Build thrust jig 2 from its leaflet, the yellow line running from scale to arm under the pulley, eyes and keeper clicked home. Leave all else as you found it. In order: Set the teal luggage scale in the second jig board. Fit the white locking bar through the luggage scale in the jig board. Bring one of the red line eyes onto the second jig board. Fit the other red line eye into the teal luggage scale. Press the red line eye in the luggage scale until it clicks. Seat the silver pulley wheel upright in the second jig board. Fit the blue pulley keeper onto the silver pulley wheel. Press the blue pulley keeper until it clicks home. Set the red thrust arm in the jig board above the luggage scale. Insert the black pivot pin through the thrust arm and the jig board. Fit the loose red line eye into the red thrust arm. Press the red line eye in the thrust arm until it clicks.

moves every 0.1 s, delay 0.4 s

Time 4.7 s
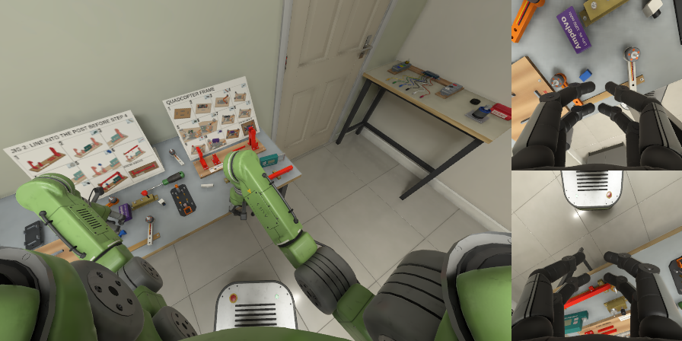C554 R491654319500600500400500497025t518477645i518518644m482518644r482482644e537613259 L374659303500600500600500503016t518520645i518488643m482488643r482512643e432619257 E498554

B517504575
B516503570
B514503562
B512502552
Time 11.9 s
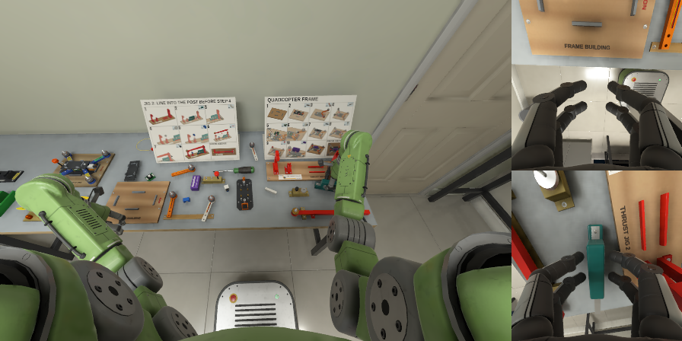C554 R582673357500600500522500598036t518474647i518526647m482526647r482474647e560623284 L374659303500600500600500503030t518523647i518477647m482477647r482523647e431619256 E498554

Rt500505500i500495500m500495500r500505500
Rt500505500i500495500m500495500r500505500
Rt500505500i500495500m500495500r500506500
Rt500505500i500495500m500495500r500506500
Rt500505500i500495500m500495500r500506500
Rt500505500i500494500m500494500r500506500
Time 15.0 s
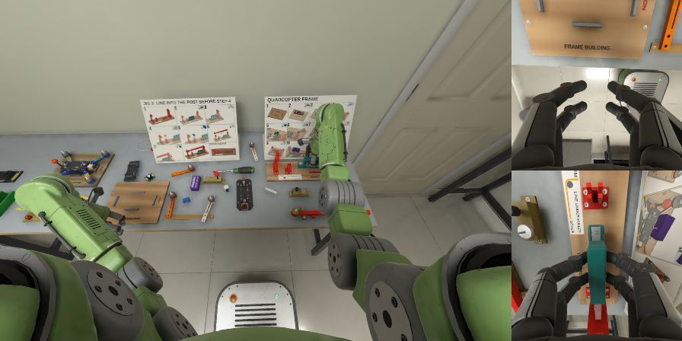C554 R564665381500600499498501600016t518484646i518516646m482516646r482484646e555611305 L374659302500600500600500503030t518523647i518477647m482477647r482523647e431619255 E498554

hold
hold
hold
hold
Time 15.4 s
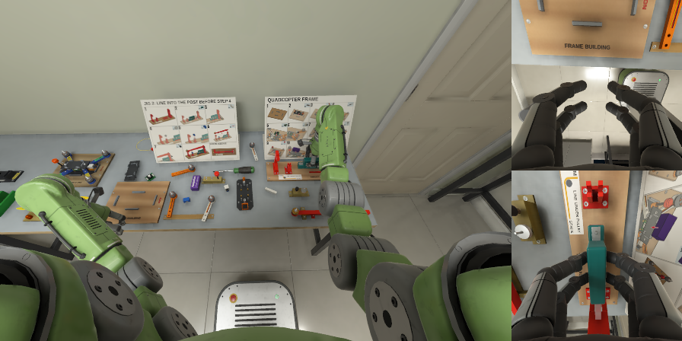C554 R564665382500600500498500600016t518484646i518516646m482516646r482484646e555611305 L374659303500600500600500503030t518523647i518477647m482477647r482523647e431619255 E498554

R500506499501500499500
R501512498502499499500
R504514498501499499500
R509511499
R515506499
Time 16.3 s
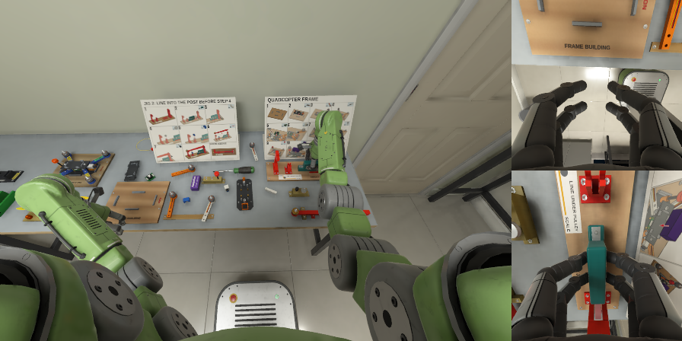C554 R567671381501600501498499600016t518484646i518516646m482516646r482484646e557613304 L374659303500600500600500503030t518523647i518477647m482477647r482523647e431619255 E498554

R508499499
R504499499
hold
hold
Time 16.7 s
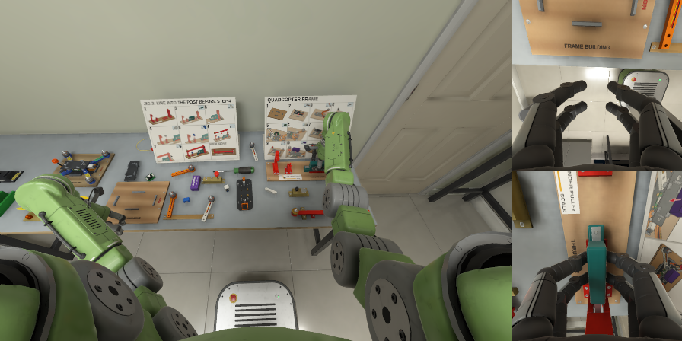C554 R574672382501600501498499600016t518484646i518516646m482516646r482484646e560613305 L374659303500600500600500503030t518523647i518477647m482477647r482523647e431619255 E498554

R500499499t500523488i500465481m500466481r500534481
Rt500508497i500487496m500487496r500513496
Rt500499500i500500501m500500501r500500501
Rt500499500i500501500m500501500r500499500
Rt500499499i500502499m500501499r500499499
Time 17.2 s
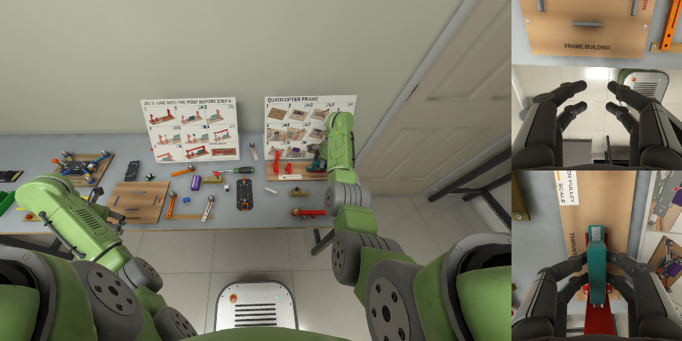C554 R576672382501600501498499600016t518484646i518516646m482516646r482484646e560612305 L374659303500600500600500503030t518523647i518477647m482477647r482523647e431619255 E498554

Rt500499499i500502499m500502499r500499499
Rt500496499i500505499m500505499r500495499
Rt500494501i500505500m500505500r500494500
Rt500496501r500495500
Rr500498500
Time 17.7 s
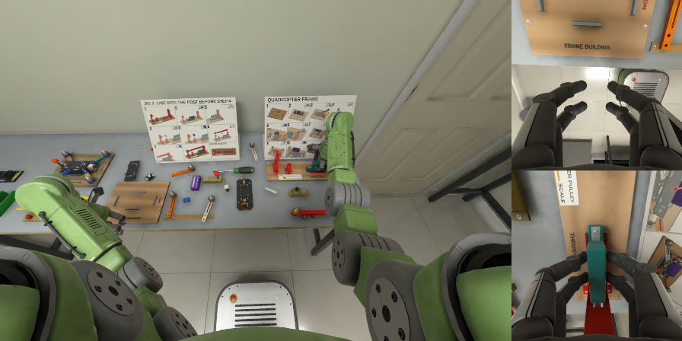C554 R576672382501600501498499600022t518481646i518519646m482519647r482481647e560612305 L374659303500600500600500503030t518523647i518477647m482477647r482523647e431619256 E498554

hold
hold
R500489499
R500478498
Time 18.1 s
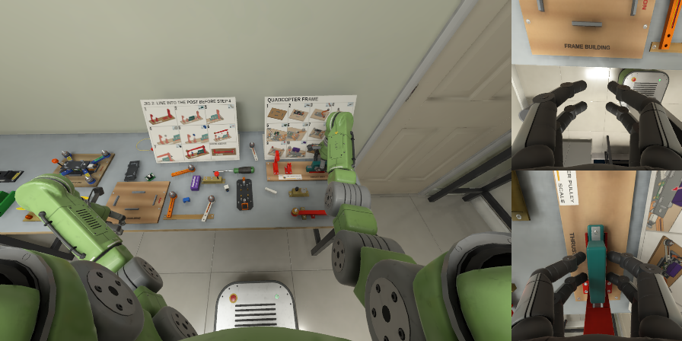C554 R576672382501600501498499600032t518476646i518524646m482524646r482476646e560612305 L374659303500600500600500503030t518523647i518477647m482477647r482523647e431619255 E498554

R498466498500497500500
R495464495500492500500t500502500i500498500m500498500r500502500
R489474492500483500500t500504500i500496500m500496500r500504500
R484492488499475500500t500504500r500504500
R481501487499471500500t500504500i500496500m500496500r500504500
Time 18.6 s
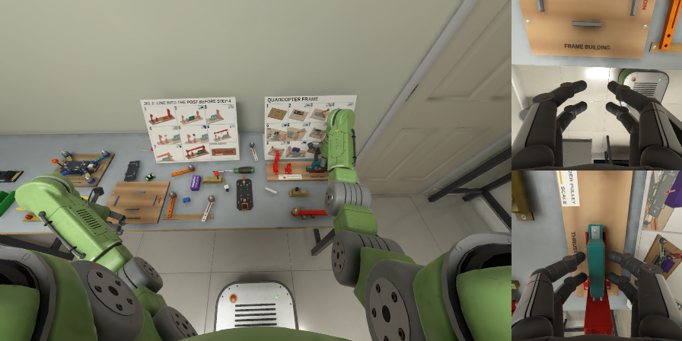C554 R575666381501600501497499600032t518476646i518524646m482524646r482476646e560610305 L374659303500600500600500503030t518523647i518477647m482477647r482523647e431619255 E498554

R481503487499469500500t500503499i500496499m500496499r500504499
R480504487499469500500t500510497i500486495m500485495r500514495
R480504487499469500500t500501500i500499500m500499500r500501500
R480503487499469500500t500505499i500492498m500492498r500508498
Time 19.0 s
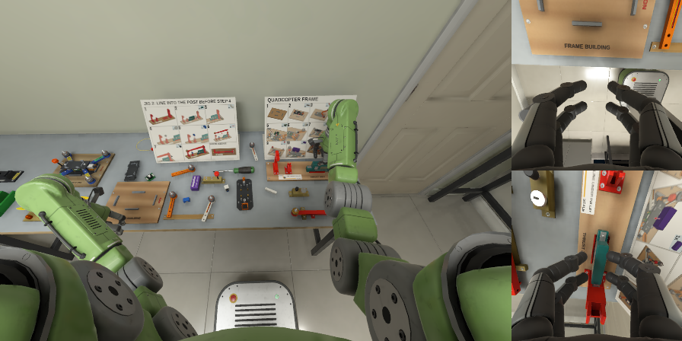C554 R571658379501600502476498597026t518480646i518521646m482521646r482479646e558609303 L374659303500600500600500503030t518523647i518477647m482477647r482523647e431619256 E498554

R481501486499469500500t500495502i500506503m500506503r500494503
R481500486499469500500m500505502
R481500486500470500500
R480500487500469500500
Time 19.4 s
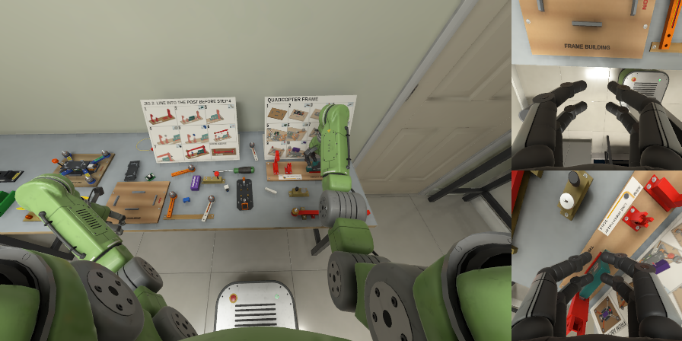C554 R562659373501600501431500573012t518486645i518513644m482513644r482487644e553612296 L374659303500600500600500503030t518523647i518477647m482477647r482523647e431619256 E498554

R481500487499469500500
R481500487499469500500
R481500486499469500500
R480499486500469500500
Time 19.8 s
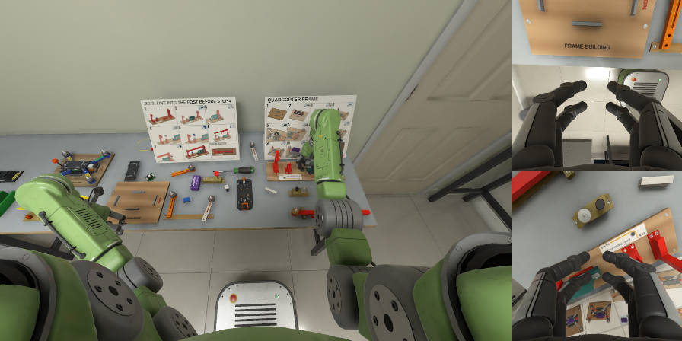C554 R554660368501600501407500536019t518482646i518517646m482517647r482483647e550613291 L374659303500600500600500503030t518523647i518477647m482477647r482523647e431619256 E498554

R480499487500470500500
R480500487499470500500
R481500487499469500500
R481500487499469501500
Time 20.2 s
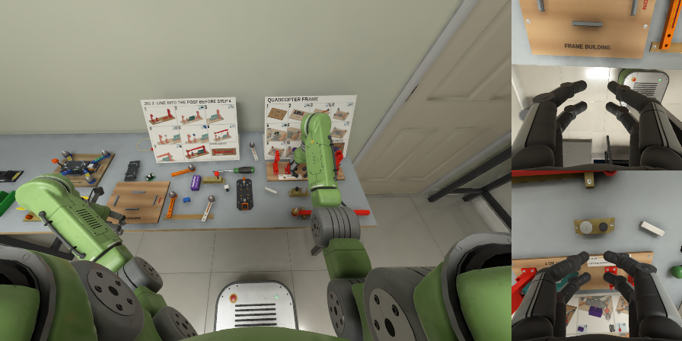C554 R546660363501600500400501497020t518482647i518518647m482518647r482482647e547613287 L374659303500600500600500503030t518523647i518477647m482477647r482523647e431619256 E498554

R481500486500469501500
R481505486500469500500
R481511486500469500500
R482520488499472500500
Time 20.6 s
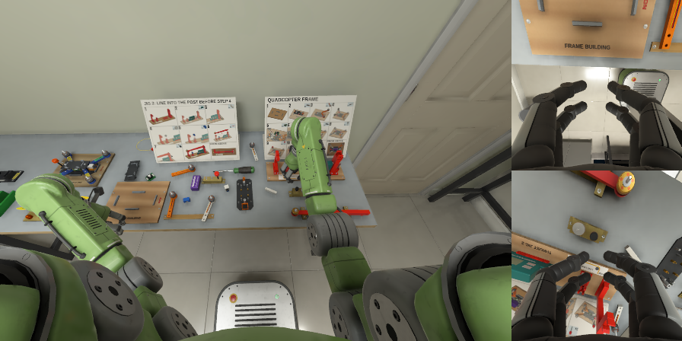C554 R537660358501600500414501449020t518482647i518518647m482518647r482482647e544613282 L374659303500600500600500503030t518523647i518477647m482477647r482523647e431619256 E498554

R485526490499476501500
R491527493500485501500
R497522496
R500513498
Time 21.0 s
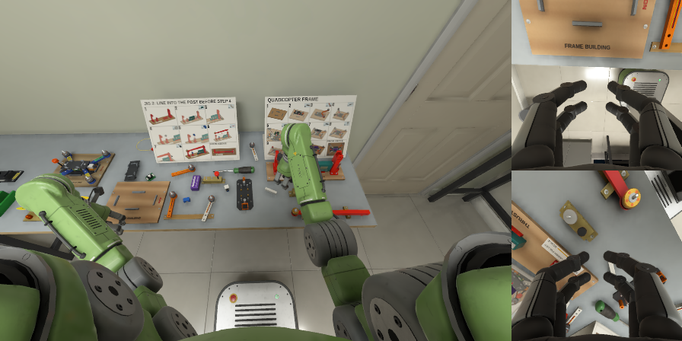C554 R528663352500600500445500416020t518482647i518518647m482518647r482482647e542614277 L374659303500600500600500503030t518523647i518477647m482477647r482523647e431619256 E498554

R501504499500500500500
hold
hold
hold
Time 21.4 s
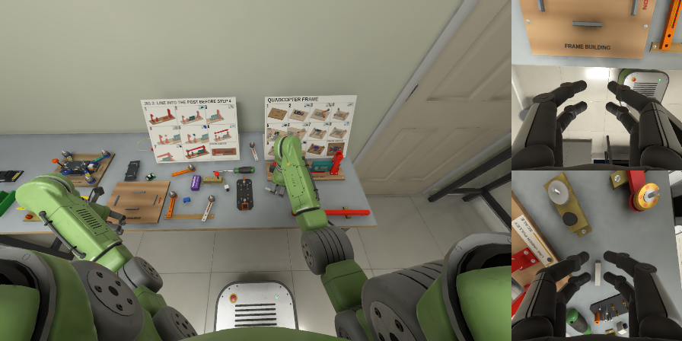C554 R525674350500600500461500408020t518482647i518518647m482518647r482482647e541618275 L374659303500600500600500503030t518523647i518477647m482477647r482523647e431619256 E498554

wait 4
R502499499
hold
hold
hold
R501506498501503500500
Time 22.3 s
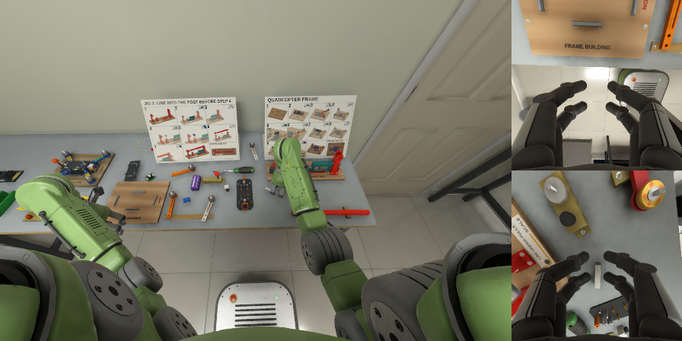C554 R525674350500600499461500408020t518482647i518518647m482518647r482482647e541618275 L374659303500600500600500503030t518523647i518477647m482477647r482523647e431619256 E498554

R501512496501505500500
R501516496
R501515498
R501510499
hold
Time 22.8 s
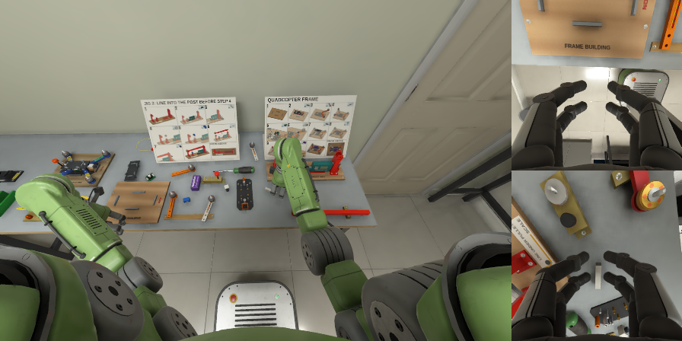C554 R525676350500600500459500409020t518482647i518518647m482518647r482482647e542620274 L374659303500600500600500503030t518523647i518477647m482477647r482523647e431619256 E498554

hold
Rt500503500i500497500m500497500r500503500
Rt500505500i500495500m500495500r500505500
Rm500495500r500505500
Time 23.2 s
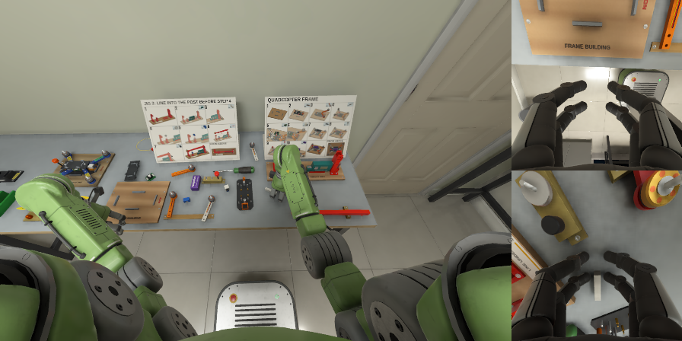C554 R525681349500600500457500410020t518482647i518518647m482518647r482482647e542621274 L374659303500600500600500503030t518523647i518477647m482477647r482523647e431619256 E498554

Rt500505500i500495500m500495500r500505500
Rt500505500i500495500m500495500r500505500
Rt500505500i500495500m500495500r500505500
Rt500505500i500495500m500499500r500501500
Rt500505500i500495500m500500499r500500499
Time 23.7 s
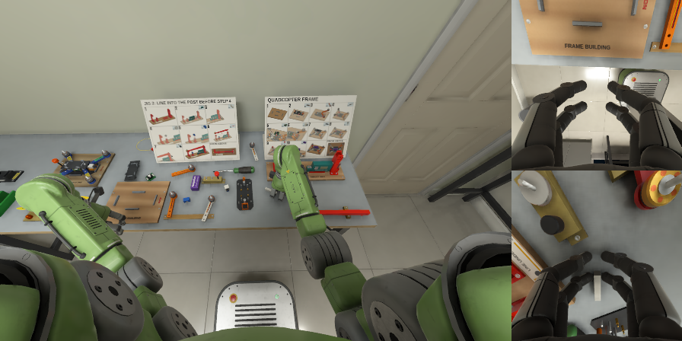C554 R525681349500600500457500410010t518487647i518513647m482513647r482487647e542621274 L374659303500600500600500503030t518523647i518477647m482477647r482523647e431619256 E498554

Rt500502500i500497500m500497499r500503499
Rt500507496i500489494m500485494r500515494
Rt500517489i500474484m500470484r500530484
Rt500520487i500470480m500466480r500534480
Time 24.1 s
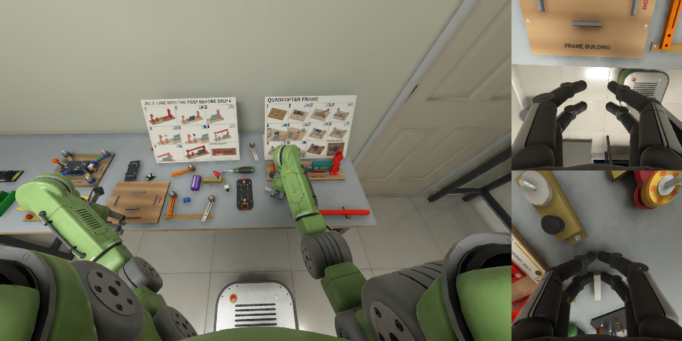C554 R525681349500600500457500410000t518493647i518508647m482513647r482488647e542621274 L374659303500600500600500503030t518523647i518477647m482477647r482523647e431619256 E498554

Rt500513492i500480488m500475487r500525487
R501498499t500505497i500490495m500485493r500515493
R501490499t500498500i500500499m500494498r500506498
R502480499500501500500
R506469500500503500500t500499500
R514461501500506500500i500499500
R528460502500512500500t500512494i500483492m500477489r500523489
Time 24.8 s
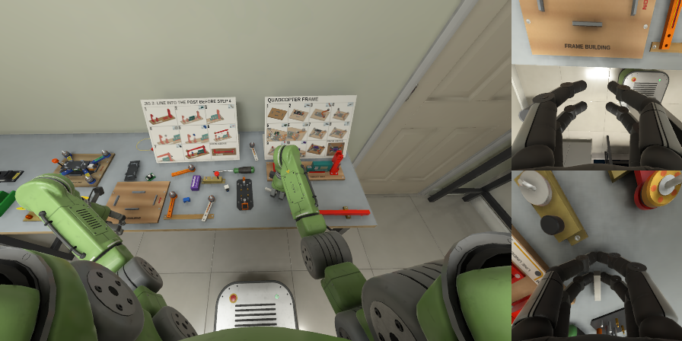C554 R525681349500600500457500410000t518495645i518505645m482511647r482490647e542621274 L374659303500600500600500503030t518523647i518477647m482477647r482523647e431619256 E498554

R542466503500519500500t500523486i500469479m500462476r500538476
R554479504500524500500t500525483i500465474m500458470r500542470
R560491505500526500500t500518488i500474482m500466479r500534478
R562498505499527500500t500511493i500483490m500474486r500526486
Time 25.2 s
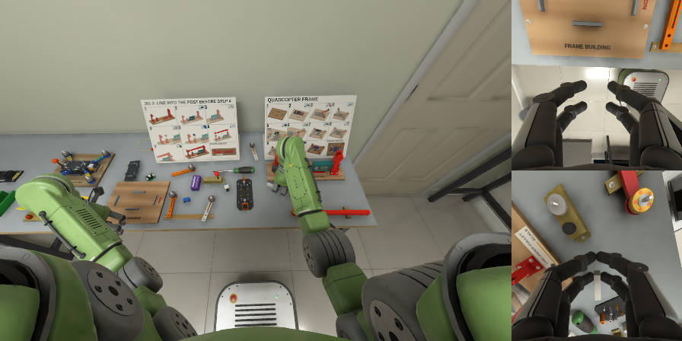C554 R529667350500600501451501413000t518493645i518507645m482512647r482489647e544615274 L374659303500600500600500503030t518523647i518477647m482477647r482523647e431619256 E498554

R562500505499527500500t500503498i500493496m500484493r500517493
R562500505500527500500t500497501i500503501m500493498r500507498
R561500504500527499500t500496501i500504502m500494498r500506498
R561501504500527499500i500503501
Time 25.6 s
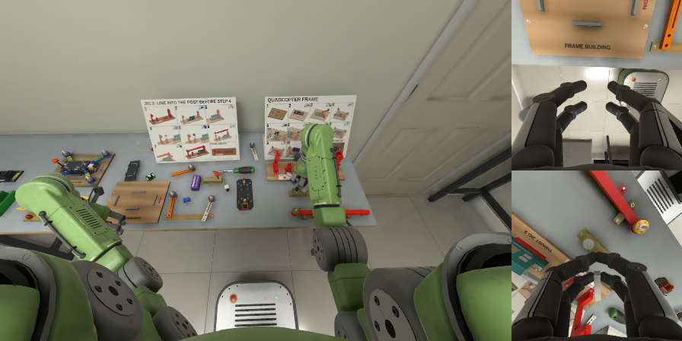C554 R552659352500600501425500434000t518495644i518505644m482511647r482490647e550613277 L374659303500600500600500503030t518523647i518477647m482477647r482523647e431619256 E498554

R559504505500526499500t500505498i500494497m500486494r500515494e523497514
R550513506501522499500t500518490i500476485m500469482r500531481e521499513
R538521508501516499500t500528482i500463472m500456468r500544467
R520522509501509499500t500524484i500467475m500458469r500542469
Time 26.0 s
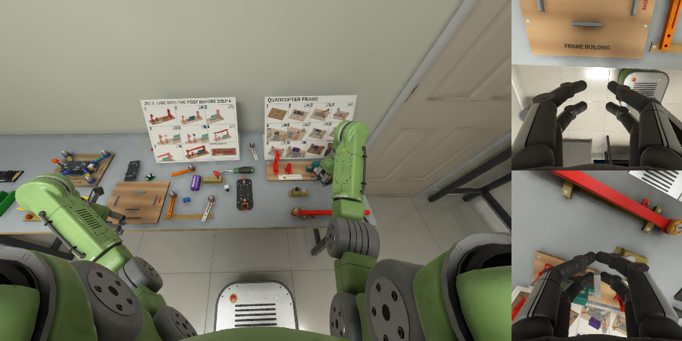C554 R574659354499600500407499464000t518492645i518507645m482512647r482489648e557613280 L374659303500600500600500503030t518523647i518477647m482477647r482523647e431619256 E498554

R506517509t500517490i500476484m500465479r500534479
R499510505t500510494i500484491m500474486r500526486
Rt500503498i500494497m500483492r500517492
Rt500496501i500504502m500493497r500507497
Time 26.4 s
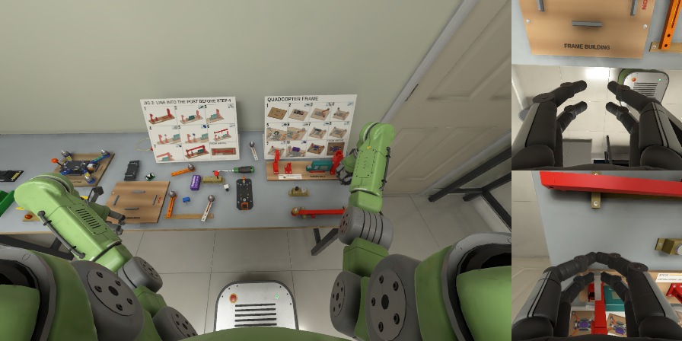C554 R595664357499600500400499495000t518495643i518504643m482511647r482490647e566612286 L374659303500600500600500503030t518523647i518477647m482477647r482523647e430619256 E498554

Rt500495501i500505502m500494498r500506498
R500500499500500500500
Rt500504498i500494497m500485494r500514494
Rt500518491i500476485m500469482r500531482
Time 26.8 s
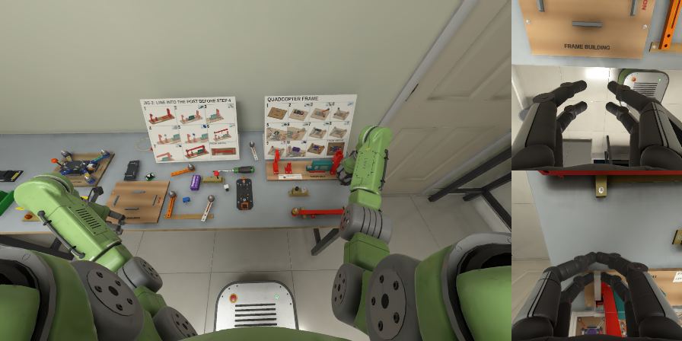C554 R597669359500600500400500498000t518493643i518505643m482511647r482490647e567614288 L374659303500600500600500503030t518523647i518477647m482477647r482523647e431619256 E498554

Rt500528483i500463472m500456468r500544468
Rt500524486i500469477m500458471r500542470
Rt500516491i500477485m500466479r500534479
Rt500509495i500485492m500474486r500526486
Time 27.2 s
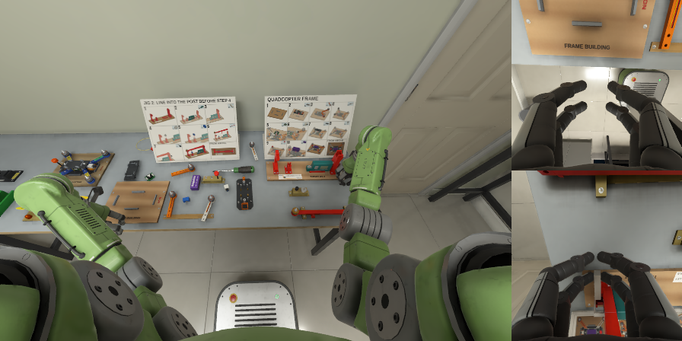C554 R597669359500600500400500498002t518490644i518508645m482512647r482489647e567614288 L374659303500600500600500503030t518523647i518477647m482477647r482523647e431619256 E498554

Rt500502498i500494497m500483492r500517492
Rt500495501i500504502m500493497r500507497
Rt500495502i500506503m500494498r500506498
R500499500
R499499501502500500500t500508497i500490495m500480491r500520491
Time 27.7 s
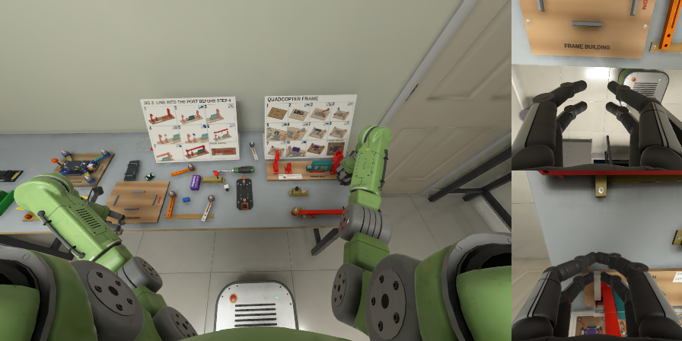C554 R597669359500600500400500498000t518495643i518505643m482511646r482490647e567614288 L374659303500600500600500503030t518523647i518477647m482477647r482523647e431619256 E498554

R498500505503500499500t500521488i500471481m500465478r500535478
R498500511t500529482i500462471m500455467r500545466
R498499516t500521487i500471479m500460473r500540472
R499499518501500500500t500514492i500479487m500468481r500532481
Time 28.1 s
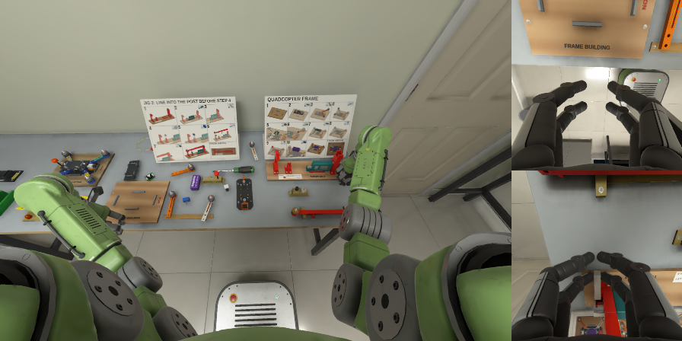C554 R597669359500600501400500498004t518489645i518510645m482512647r482489647e567614288 L374659303500600500600500503030t518523647i518477647m482477647r482523647e431619256 E498554

R499500516t500507496i500488494m500477489r500523488
R499501513t500500499i500497499m500486494r500514494
R498503508t500494502i500506503m500494498r500506498
R499505503
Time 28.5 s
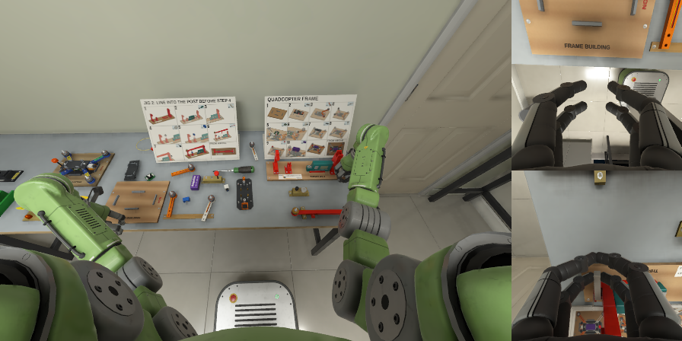C554 R596669364501600503400501498000t518495642i518504642m482510646r482490647e567614291 L374659303500600500600500503030t518523647i518477647m482477647r482523647e431619256 E498554

R499505500
Rt500509496i500489494m500480491r500520490
R500500499t500522488i500471481m500465478r500535477
Rt500529482i500462471m500455467r500545466
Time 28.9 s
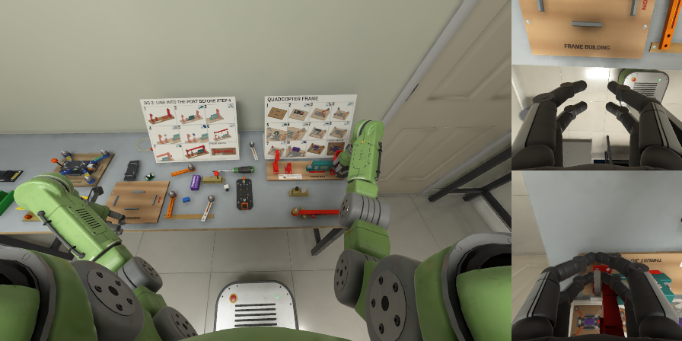C554 R595670370501600503400501498000t518492643i518506643m482511647r482489647e568612295 L374659303500600500600500503030t518523647i518477647m482477647r482523647e431619255 E498554

Rt500521487i500471480m500461473r500540473
Rt500514492i500479487m500468481r500532481
Rt500510494i500483490m500471484r500529484
Rt500500498i500495497m500483491r500517491
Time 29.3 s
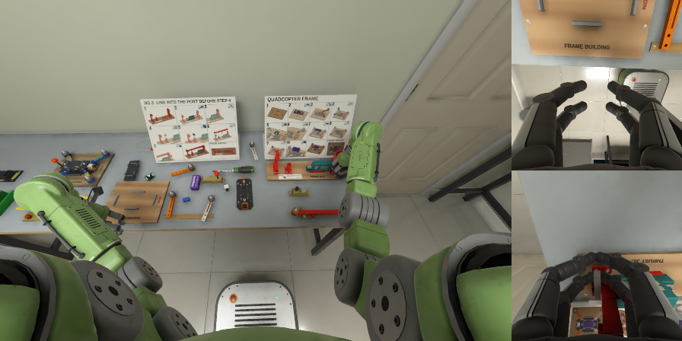C554 R595672370501600503400501498000t518494642i518504642m482511646r482490646e568612296 L374659303500600500600500503030t518523647i518477647m482477647r482523647e431619256 E498554

Rt500488502i500511503m500499498r500501498
Rt500483503i500519505m500506500r500494500
Rm500506500r500493500
Rt500493502i500510503m500506501r500494501
Rt500500501i500502501m500503501r500497501
Rt500503501i500498500m500501500
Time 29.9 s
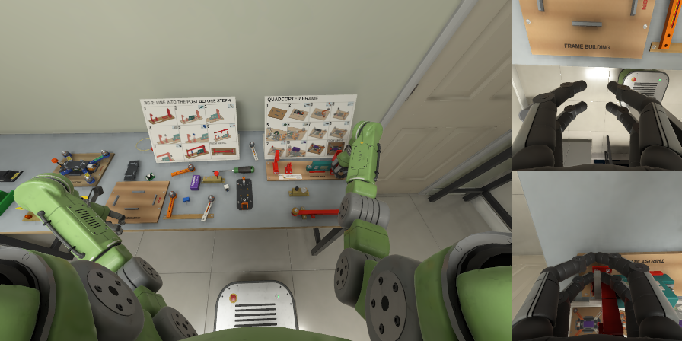C554 R595672370501600504400501498004t518488643i518508643m482512646r482489646e568612295 L374659303500600500600500503030t518523647i518477647m482477647r482523647e431619256 E498554

Rm500499500r500501500
Rt500502501i500498500
Rt500502500i500498500
Ri500498500
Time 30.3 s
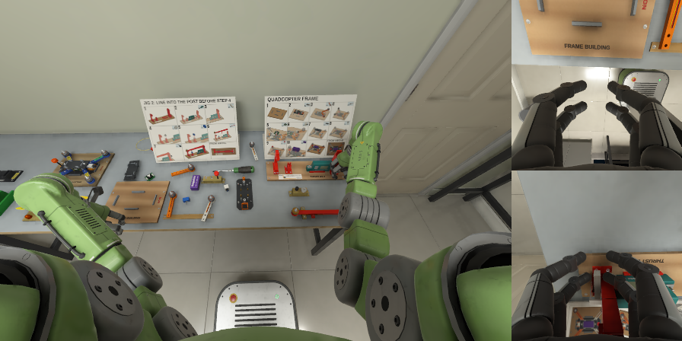C554 R595672370501600504400501498027t518478646i518522647m482518647r482482647e568612295 L374659303500600500600500503030t518523647i518477647m482477647r482523647e431619256 E498554

hold
Rt500501500
R499499499t500501500i500499500
hold
Rt500501500i500498500
hold
R500499498
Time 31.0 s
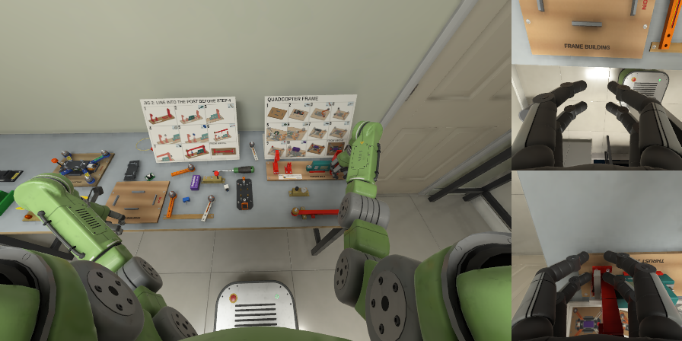C554 R595672370501600504400501498020t518482646i518518647m482517647r482483647e568612295 L374659303500600500600500503030t518523647i518477647m482477647r482523647e431619256 E498554

R500500494
R501500489
R501500487
R501500488
hold
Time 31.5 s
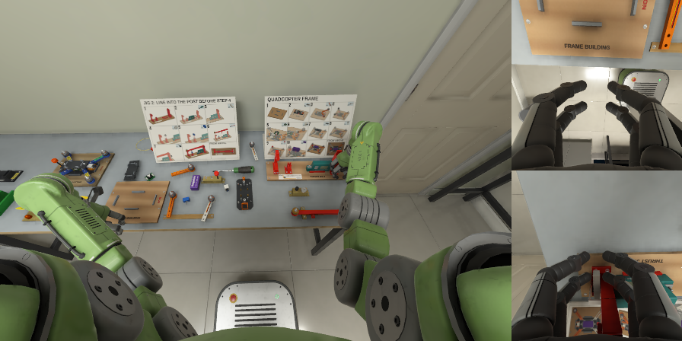C554 R595671370501600504400501498017t518483646i518516647m482517647r482483647e567612295 L374659303500600500600500503030t518523647i518477647m482477647r482523647e431619256 E498554

R500500497
hold
Rt500502500i500497500m500498500r500503500
Rt500505500i500494500m500495500r500506500
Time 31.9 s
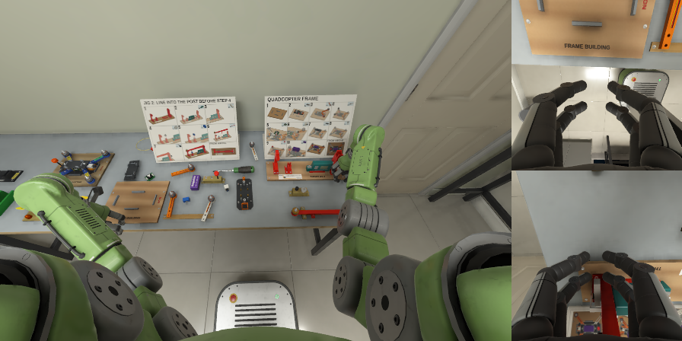C554 R595672365501600504400501498017t518483646i518516647m482517647r482483647e567615292 L374659303500600500600500503030t518523647i518477647m482477647r482523647e431619256 E498554

Rm500495500
Rt500505500i500494500m500495500r500506500
Rt500505500i500494500m500495500r500506500
Rt500505500i500494500m500495500r500506500
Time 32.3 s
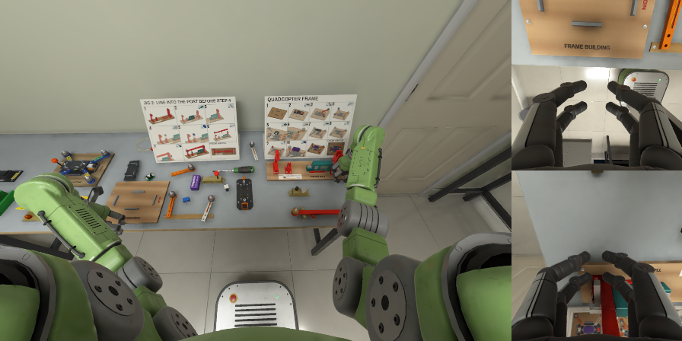C554 R595672365501600504400501498013t518485647i518514647m482515647r482485647e567615291 L374659303500600500600500503030t518523647i518477647m482477647r482523647e431619256 E498554

Rt500505500m500495500r500506500
Rt500503500i500498499m500497500r500502499
Rt500508497i500487494m500488495r500512494
Rt500513493i500479489m500480490r500520489
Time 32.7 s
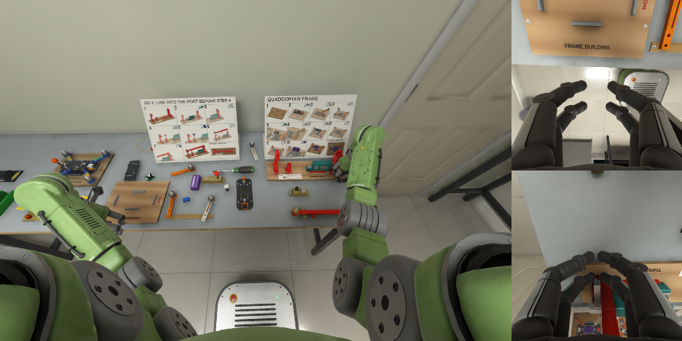C554 R595672365501600504400501498002t518491647i518508647m482510647r482491647e567615291 L374659303500600500600500503030t518523647i518477647m482477647r482523647e431619256 E498554

Rt500506497i500489496m500491496r500510496
Rt500503499i500494498m500495498r500506498
Rt500502499m500496498r500505498
Ri500494497
R500499502t500503498
R500500506i500495497
R500500508
R500500507r500505498
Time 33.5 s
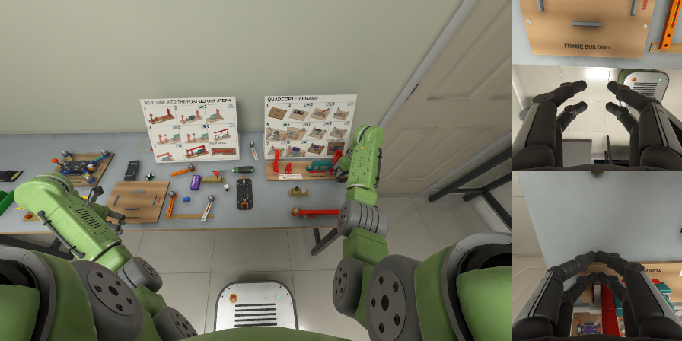C554 R595672365501600504400501498000t518493647i518505647m482507647r482495647e567615291 L374659303500600500600500503030t518523647i518477647m482477647r482523647e431619256 E498554

R500499504
Rt500503499m500496498r500504498
hold
Rt500502499
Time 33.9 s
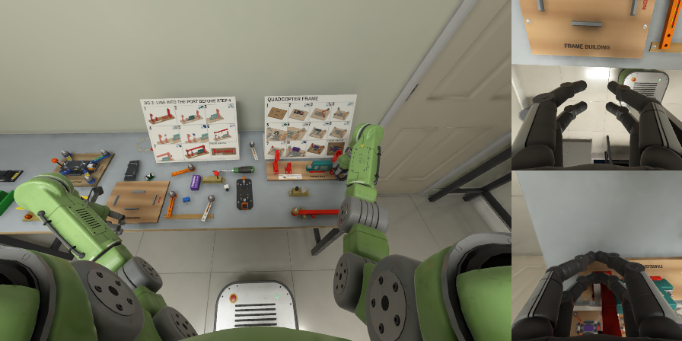C554 R595672368501600503400501498000t518493646i518505647m482507647r482495647e567613294 L374659303500600500600500503030t518523647i518477647m482477647r482523647e431619256 E498554

Lt500498500i500502500m500502500r500498500
R500492495i500496498m500496498r500504498 L501499502500504500500t500497499i500504499m500504499r500496499
R500483490 L503499506500510500500t500488496i500517494m500517494r500483494
R497473484500496500500 L505499511500517500500t500497500i500503500m500503500r500497500
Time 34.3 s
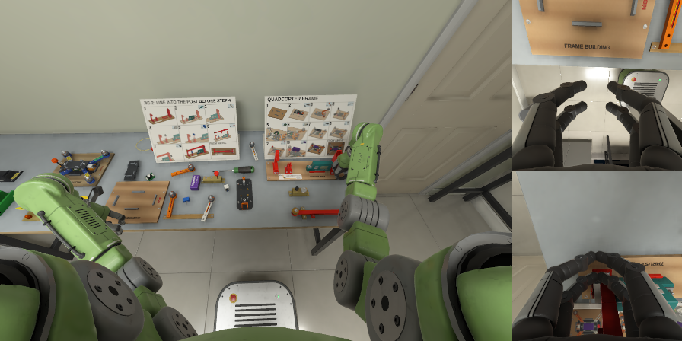C554 R595672369501600504400501498000t518493646i518505646m482507647r482495646e567613294 L374659303500600500600500503030t518523647i518477647m482477647r482523647e431619256 E498554

R493469480500491500500 L506499514500522500500t500492498i500511497m500511497r500489497
R486476482499483500500 L509499516501526500500t500504502i500494503m500494503r500506503
R479486486499475499500 L512499517501529500500
R476494489498471499500t500499499i500500499m500500499r500500499 L515499517500530500500
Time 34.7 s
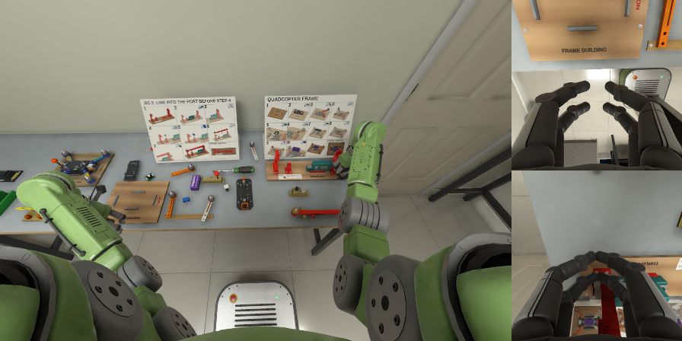C554 R595666365501600504400501496000t518492646i518505646m482508646r482495646e566613291 L375658305500600499599500490011t518515644i518488644m482488644r482512644e430618257 E498554

R476497490498470499500t500492500i500508500m500507500r500491500 L517498516500530500500
R476498490499470500500t500488500i500514500m500512500r500485500e494499496 L519498514500530500500e506492502
R476498489499470500500i500514501m500512501r500486501 L521499513500530499500
R476497488499470499500i500509501m500508501r500491501 L522498512501530499500
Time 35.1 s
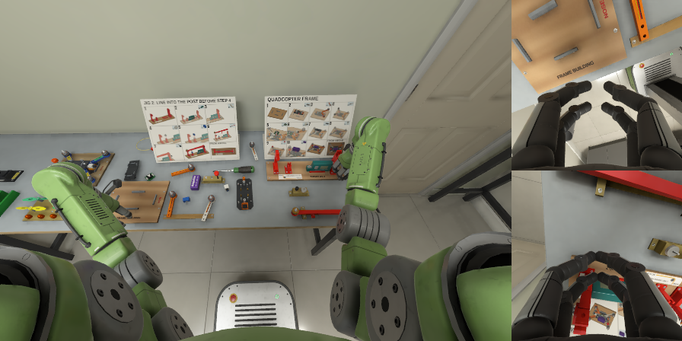C554 R588659360501600504405502470000t518492646i518505646m482508646r482495646e564612287 L379658312500600500590500456018t518518646i518484646m482484646r482516646e431617259 E498554

R475498488499470499500m500503500r500497500 L522499512501530500500
R475496490499469500500i500501500 L522498512500530500500
R476496490499470500500t500501500 L523498512500530500500
R476496490499470500500m500499500 L525499511500530499500
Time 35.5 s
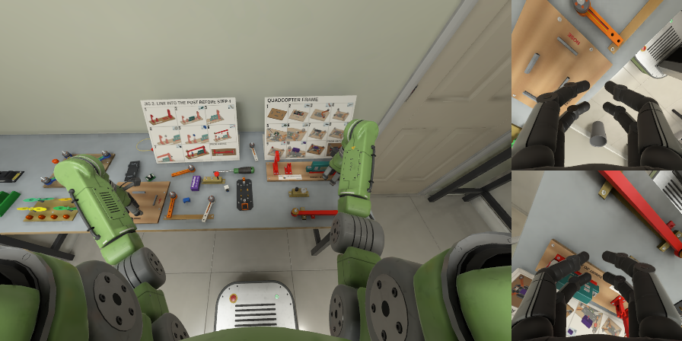C554 R577659355501600502430502429022t518481646i518519647m482519647r482481647e558612280 L388659319500600500558499418021t518519646i518482646m482482646r482518646e434615260 E498554

R476497489499470500500r500501500 L526499509500530499500
R476496489499470500500i500499500 L527498507501530500500
R476496489499470500500 L527498506501529500500
R475496489499470500500e493502492 L528499506500530499500e507504500
